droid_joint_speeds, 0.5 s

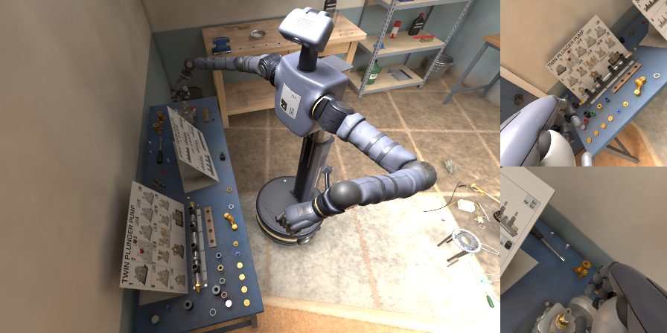R joints -9 68 22 74 86 -62 -23, 459 -634 982, 3 13 -99, 100 -4 2, 18, tips 17 24 106, 17 70 108, 7 44 74, -10 40 66, -21 39 59. L joints 111 99 -94 109 104 -72 -19, 420 460 1153, 0 0 -100, -88 48 0, 23, tips 17 -21 106, 16 -73 108, 6 -44 74, -10 -40 66, -21 -39 60. Torso joints 771. Base. Camera 685 697 1860, -29 -57 -77, -87 49 -4

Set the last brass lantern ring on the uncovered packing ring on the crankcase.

[-0.34, -0.10, 0.28, 0.90, -0.45, -0.07, 0.91, 0.81, 0.000, 0.000, 0.000, 0.000, 0.000, 0.000, 0.000, 0.000, 0.000, 0.000, 0.000, 0.000, 0.000, 0.000, 0.000, 0.00, 0.00, 0.00, 0.00, 0.00, 0.00, 0.00, 0.76, 0.000, 0.000, 0.000, 0.000, 0.000, 0.000, 0.000, 0.000, 0.000, 0.000, 0.000, 0.000, 0.000, 0.000, 0.000, 0.000, 0.000, 0.000, 0.000]
